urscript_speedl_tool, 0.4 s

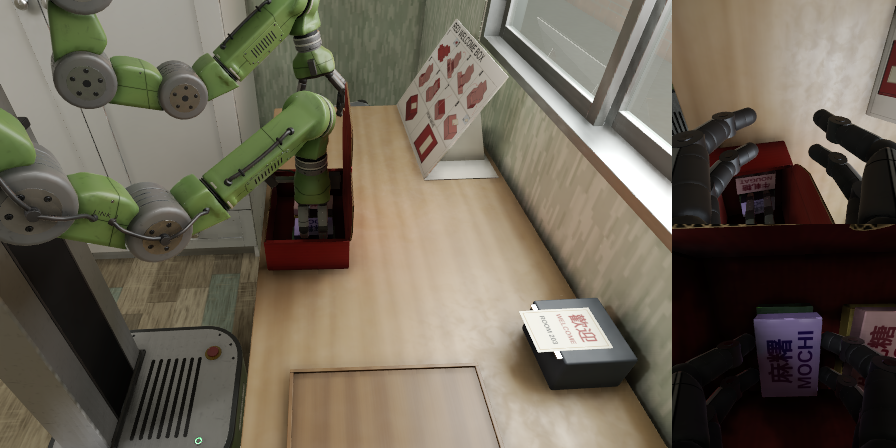R -45 607 701, 0 100 0, -3 0 100, 57, tips 18 -33 146, 18 40 146, -18 40 146, -18 -32 147. L -26 487 992, 22 97 -6, 97 -22 3, 50, tips 19 33 147, 18 -33 147, -18 -33 147, -18 33 147. Base. Camera 646, 0 65 76, 100 0 0

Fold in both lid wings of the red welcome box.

speedl(in_tool([0.001, 0.000, -0.011, 0.00, 0.00, 0.00]), a=5) # right
rq_move(116) # right
set_thumb([0.000, -0.010, 0.000]) # right
set_index([0.000, -0.002, 0.000]) # right
set_middle([0.000, -0.004, 0.000]) # right
set_ring([0.000, -0.009, 0.000]) # right
speedl(in_tool([0.000, 0.000, 0.000, 0.00, 0.00, 0.00]), a=5) # left
rq_move(153) # left
set_thumb([0.000, 0.000, 0.000]) # left
set_index([0.000, 0.000, 0.000]) # left
set_middle([0.000, 0.000, 0.000]) # left
set_ring([0.000, 0.000, 0.000]) # left
set_base([0.000, 0.000, 0.000])
